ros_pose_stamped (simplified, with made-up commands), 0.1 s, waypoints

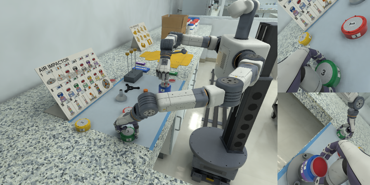R 499 183 119, 0 0 -100, 17 99 0, 52, tips 15 11 124, 24 78 125, 6 78 125, -10 43 56, -22 41 51. L 682 511 22, 0 0 -100, -91 42 0, 70, tips 15 -3 124, 24 -88 126, 7 -88 125, -10 -40 66, -21 -39 59. Base. Camera 589 1097 567, 6 -87 -49, -100 -7 0
right_pose: {position: {x: 0.4986, y: 0.1834, z: 0.1186}, orientation: {x: 0.086, y: 0.996, z: 0.000, w: 0.001}}
right_gripper: {position: 0.0524}
right_thumb: {thumb_x: 0.0149, thumb_y: 0.0109, thumb_z: 0.1242}
right_index: {index_x: 0.0239, index_y: 0.0784, index_z: 0.1251}
right_middle: {middle_x: 0.0063, middle_y: 0.0781, middle_z: 0.1252}
right_ring: {ring_x: -0.0100, ring_y: 0.0428, ring_z: 0.0559}
right_little: {little_x: -0.0218, little_y: 0.0412, little_z: 0.0508}
left_pose: {position: {x: 0.6821, y: 0.5111, z: 0.0219}, orientation: {x: -0.538, y: 0.843, z: 0.001, w: 0.000}}
left_gripper: {position: 0.0699}
left_thumb: {thumb_x: 0.0154, thumb_y: -0.0030, thumb_z: 0.1242}
left_index: {index_x: 0.0237, index_y: -0.0880, index_z: 0.1256}
left_middle: {middle_x: 0.0065, middle_y: -0.0879, middle_z: 0.1253}
left_ring: {ring_x: -0.0101, ring_y: -0.0402, ring_z: 0.0661}
left_little: {little_x: -0.0212, little_y: -0.0395, little_z: 0.0592}
base: {forward: 0.0000, left: 0.0000, turn_left: 0.000}

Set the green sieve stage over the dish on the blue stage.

right_pose: {position: {x: 0.4986, y: 0.1834, z: 0.1206}, orientation: {x: 0.084, y: 0.997, z: 0.001, w: 0.002}}
right_gripper: {position: 0.0653}
right_thumb: {thumb_x: 0.0149, thumb_y: 0.0070, thumb_z: 0.1242}
right_index: {index_x: 0.0239, index_y: 0.0860, index_z: 0.1252}
right_middle: {middle_x: 0.0063, middle_y: 0.0868, middle_z: 0.1252}
right_ring: {ring_x: -0.0100, ring_y: 0.0405, ring_z: 0.0623}
right_little: {little_x: -0.0219, little_y: 0.0399, little_z: 0.0550}
left_pose: {position: {x: 0.6820, y: 0.5110, z: 0.0219}, orientation: {x: -0.538, y: 0.843, z: 0.001, w: 0.001}}
left_gripper: {position: 0.0524}
left_thumb: {thumb_x: 0.0154, thumb_y: -0.0226, thumb_z: 0.1244}
left_index: {index_x: 0.0227, index_y: -0.0788, index_z: 0.1256}
left_middle: {middle_x: 0.0065, middle_y: -0.0787, middle_z: 0.1243}
left_ring: {ring_x: -0.0101, ring_y: -0.0402, ring_z: 0.0631}
left_little: {little_x: -0.0212, little_y: -0.0395, little_z: 0.0562}
base: {forward: 0.0000, left: -0.0003, turn_left: 0.000}
